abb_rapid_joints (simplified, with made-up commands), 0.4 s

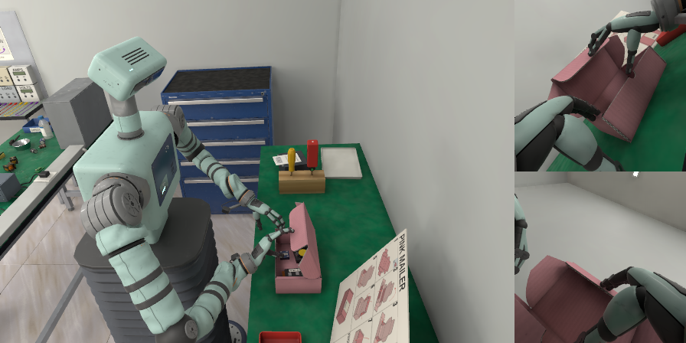R joints 28 34 -79 101 68 74 -78, 408 -18 947, 86 42 -31, 27 14 95, 81, tips 13 -11 103, 17 88 105, 4 92 104. L joints 1 44 -43 126 2 -42 56, 356 124 885, 38 -21 -90, -79 44 -44, 81, tips 12 10 103, 18 -88 104, 4 -89 106. Torso joints 333. Base. Camera 416 -831 1745, -8 83 -55, 100 6 -6
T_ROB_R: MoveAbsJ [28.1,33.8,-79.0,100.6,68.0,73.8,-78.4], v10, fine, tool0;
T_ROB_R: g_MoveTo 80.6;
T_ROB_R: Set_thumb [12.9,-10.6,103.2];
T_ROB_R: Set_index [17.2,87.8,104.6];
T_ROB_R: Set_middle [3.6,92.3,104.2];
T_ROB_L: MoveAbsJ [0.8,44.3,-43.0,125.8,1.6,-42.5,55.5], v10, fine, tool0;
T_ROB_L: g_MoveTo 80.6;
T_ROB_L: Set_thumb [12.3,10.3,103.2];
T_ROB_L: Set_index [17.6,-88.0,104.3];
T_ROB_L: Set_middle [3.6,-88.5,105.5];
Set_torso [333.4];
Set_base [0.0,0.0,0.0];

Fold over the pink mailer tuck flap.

T_ROB_R: MoveAbsJ [26.0,39.8,-77.1,114.7,77.4,70.0,-88.2], v150, fine, tool0;
T_ROB_R: Set_thumb [13.1,-10.1,103.4];
T_ROB_R: Set_index [18.2,88.8,104.3];
T_ROB_R: Set_middle [3.0,85.2,105.5];
T_ROB_L: MoveAbsJ [5.4,52.8,-42.3,129.2,10.6,-38.8,54.3], v100, fine, tool0;
T_ROB_L: g_MoveTo 80.1;
T_ROB_L: Set_thumb [12.3,10.2,103.5];
T_ROB_L: Set_index [16.9,-77.7,106.9];
T_ROB_L: Set_middle [3.9,-90.0,105.6];
Set_base [0.0,-0.2,0.0];
